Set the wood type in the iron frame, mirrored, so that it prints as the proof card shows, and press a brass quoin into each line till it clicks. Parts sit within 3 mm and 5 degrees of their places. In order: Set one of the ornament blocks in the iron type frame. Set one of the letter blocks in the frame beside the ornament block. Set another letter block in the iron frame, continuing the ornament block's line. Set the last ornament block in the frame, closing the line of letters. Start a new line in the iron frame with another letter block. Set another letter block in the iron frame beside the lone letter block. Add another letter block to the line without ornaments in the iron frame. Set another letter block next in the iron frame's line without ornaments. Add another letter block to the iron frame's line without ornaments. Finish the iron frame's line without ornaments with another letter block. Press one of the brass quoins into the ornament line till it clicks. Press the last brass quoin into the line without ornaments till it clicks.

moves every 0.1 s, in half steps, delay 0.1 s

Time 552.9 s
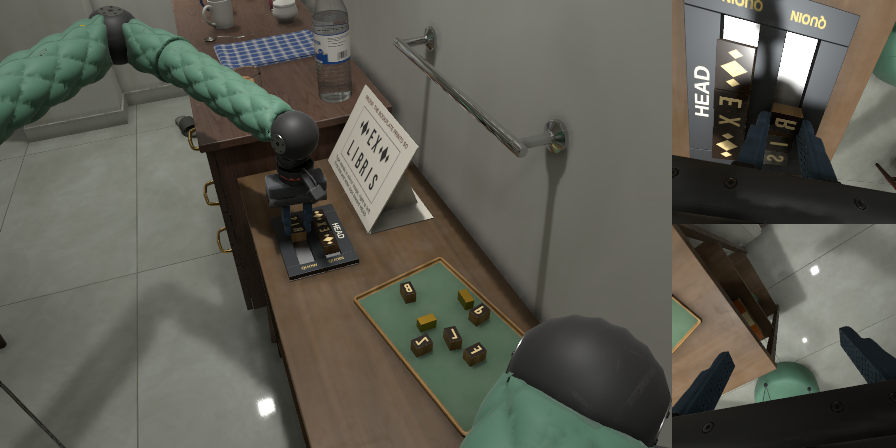C540 R537622292500600500501500400110e451580199 L471667450491600497405491471029e375587523

L498504501503500490500
L496506502504500488500
L494508502504500488500
L496504502
hold
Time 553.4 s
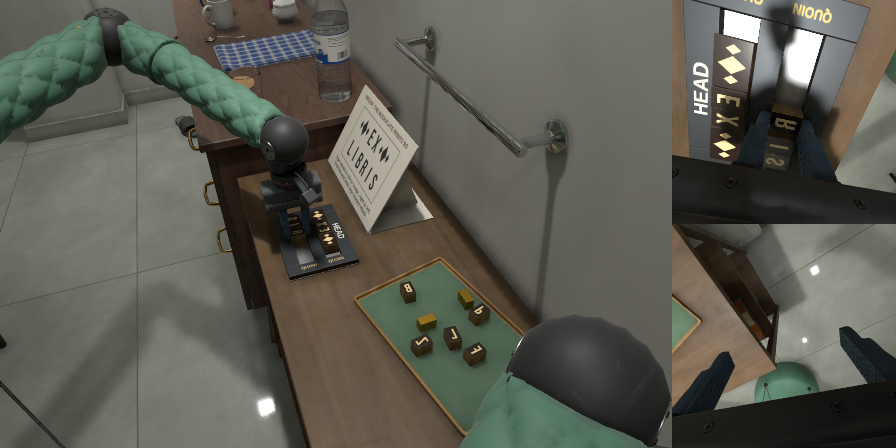C540 R537622292500600500501500400110e451580199 L471670451500600500404500470029e372588524

hold
L497496499
hold
hold
L499498498500498500514
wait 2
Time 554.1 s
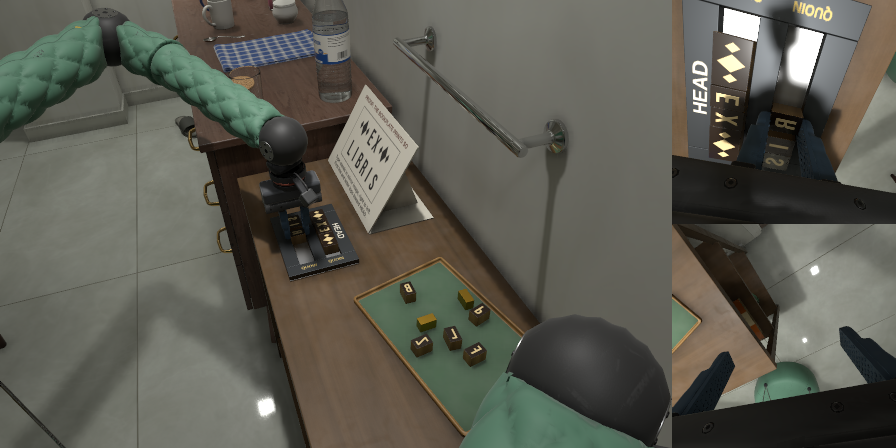C540 R537622292500600500501500400110e451580199 L471670451500600500405500470029e371588524

L497496499
L497494499
L499482498
L502466495502498499500
L515448485500486500500
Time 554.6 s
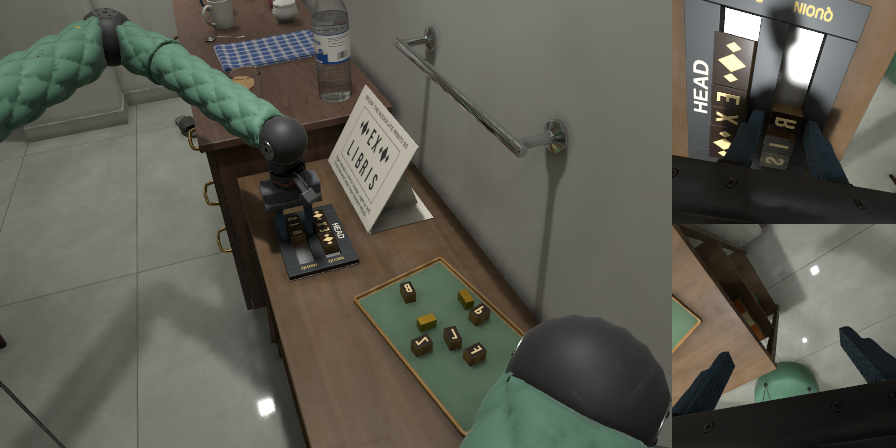C540 R537622292500600500501500400110e451580199 L471669451500600500405500470043e371588524

L530440473500470500500
L553452456500450500500e576480475
L569472441500434500500e603482462
L586486430500422500500e620482451
L590494424500416500500
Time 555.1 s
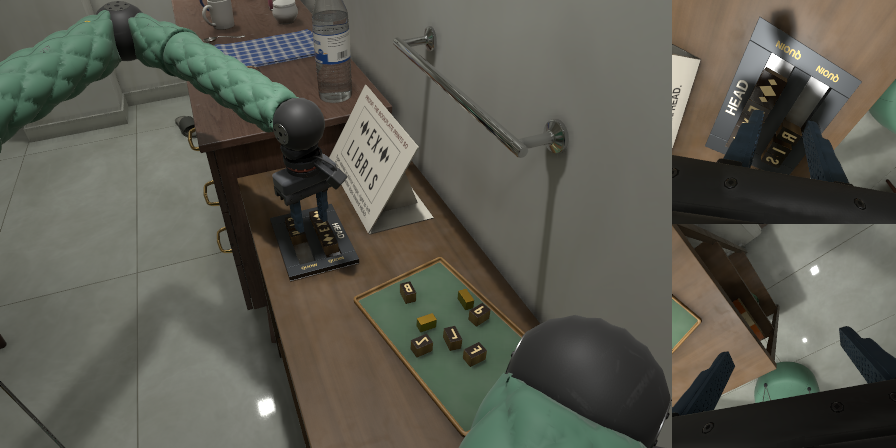C540 R537622292500600500501500400110e451580199 L482658442500600500421500439043e384584520

L593496425500414500500
L592494423499414498500
L594496423499414498500e616496424
L589496427500422500500
L580494432501436497500
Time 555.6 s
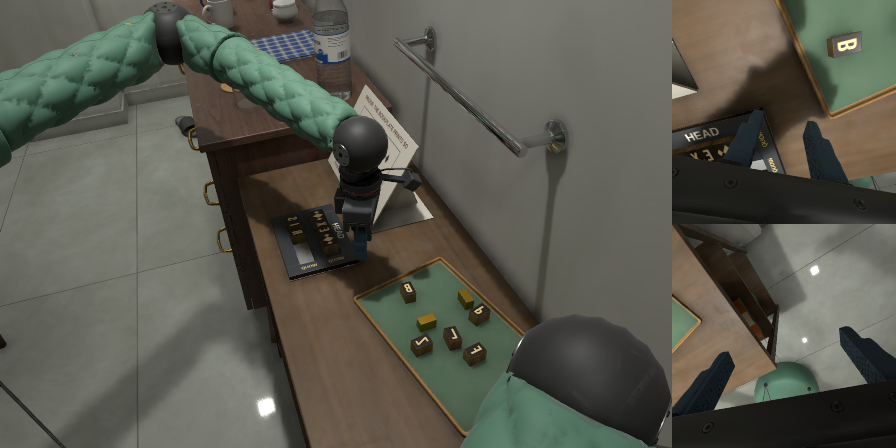C540 R537623292500600500501500400110e451580199 L508658422499600500489500401043e413581504

L565498443501452497500
L548504459499472498500
L529512475499488498500
L513516488499496498500e525512477
L503516497e515506485
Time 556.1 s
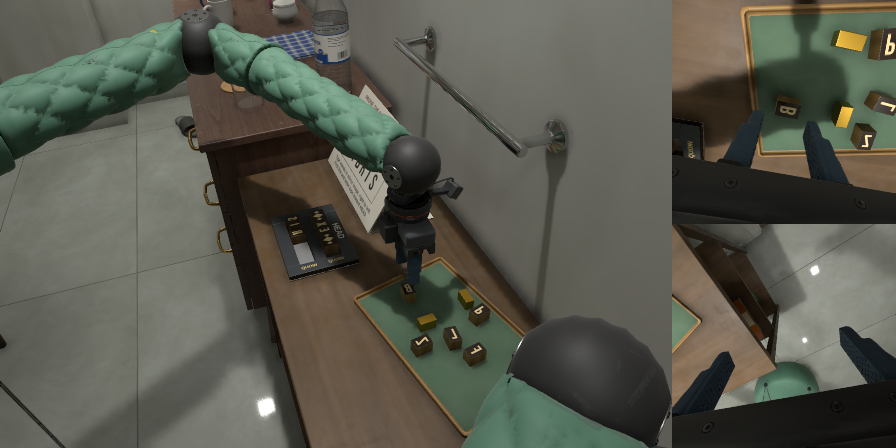C540 R537623292500600500501500400110e451580199 L524659409500600500527500404043e429582491

L499508498e513510488
Le513510488
L497496499
hold
hold
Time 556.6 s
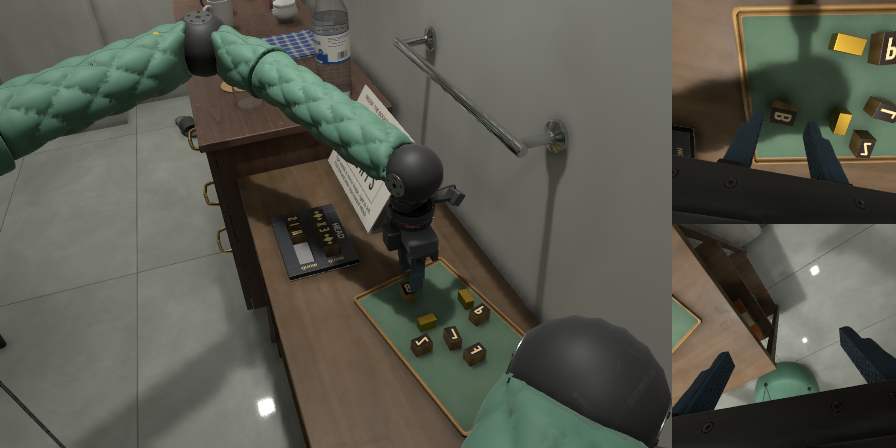C540 R537622292500600500501500400110e451579199 L525662408500600500527499404043e430582490

hold
hold
L498496501
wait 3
L497506497501500502500
L498514496
